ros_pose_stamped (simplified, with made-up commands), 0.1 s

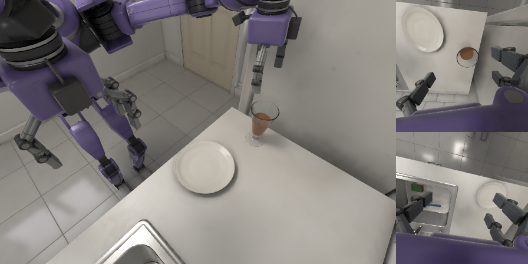R 609 -127 310, 0 0 -100, 0 100 0, 128. L 712 294 271, 12 2 -99, -30 95 -2, 128. Camera 898 -156 595, -44 46 -77, 73 68 -1
right_pose: {position: {x: 0.6091, y: -0.1268, z: 0.3098}, orientation: {x: 0.000, y: 1.000, z: 0.000, w: 0.001}}
right_gripper: {position: 0.1279}
left_pose: {position: {x: 0.7116, y: 0.2940, z: 0.2711}, orientation: {x: -0.153, y: 0.987, z: -0.001, w: 0.059}}
left_gripper: {position: 0.1280}

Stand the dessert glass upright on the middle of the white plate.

right_pose: {position: {x: 0.6090, y: -0.1267, z: 0.3101}, orientation: {x: 0.000, y: 1.000, z: 0.000, w: 0.000}}
right_gripper: {position: 0.1280}
left_pose: {position: {x: 0.7312, y: 0.3061, z: 0.2251}, orientation: {x: -0.188, y: 0.982, z: -0.001, w: 0.035}}
